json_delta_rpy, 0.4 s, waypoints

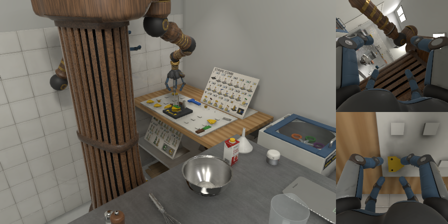R 771 50 921, 0 0 -100, -42 91 0, 73, tips 0 -46 179, 46 0 178, 0 46 179, -47 0 178. L 258 94 1388, -25 -92 30, 38 19 90, 138, tips 0 79 179, 78 0 179, 0 -79 179, -78 0 179. Base. Camera -1034 -995 1714, 76 48 -44, 52 -85 -2

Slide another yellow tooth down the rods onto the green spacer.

{"right": {"position": {"x": -1.6, "y": -3.9, "z": -19.8}, "rotation": {"roll": 0.2, "pitch": 0.0, "yaw": 1.4}, "thumb": {"thumb_x": 0.0, "thumb_y": 0.1, "thumb_z": 0.0}, "index": {"index_x": -0.3, "index_y": 0.0, "index_z": -0.1}, "middle": {"middle_x": 0.0, "middle_y": -0.4, "middle_z": -0.1}, "ring": {"ring_x": 0.6, "ring_y": 0.0, "ring_z": 0.0}}, "left": {"position": {"x": -0.1, "y": 0.0, "z": 0.0}, "thumb": {"thumb_x": 0.0, "thumb_y": -0.3, "thumb_z": 0.0}, "index": {"index_x": 0.4, "index_y": 0.0, "index_z": 0.0}, "middle": {"middle_x": 0.0, "middle_y": 0.1, "middle_z": -0.3}, "ring": {"ring_x": -0.4, "ring_y": 0.0, "ring_z": 0.0}}, "base": {"forward": 0.0, "left": 0.1, "turn_left": 0.0}}
